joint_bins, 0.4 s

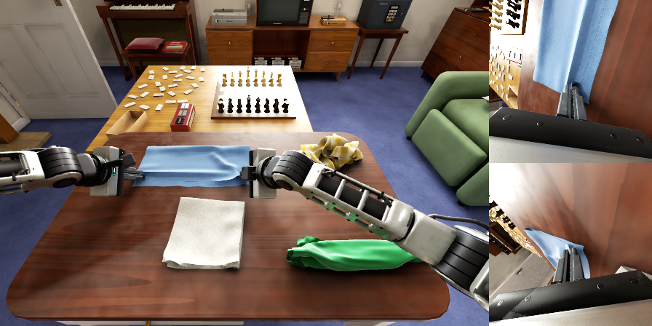R joints 41 24 -62 97 28 -55 145, 516 -1 821, 56 42 -71, -79 0 -62, 3. L joints 83 64 -116 100 49 -25 -30, 523 294 819, 60 -21 -77, -79 0 -61, 2. Torso joints 403. Base. Head 0 46. Camera 120 0 1277, 70 0 -72, 0 -100 0

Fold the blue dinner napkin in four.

127 129 128 130 128 127 128 9 128 129 129 130 126 127 129 9 128 128 128 128 128 128
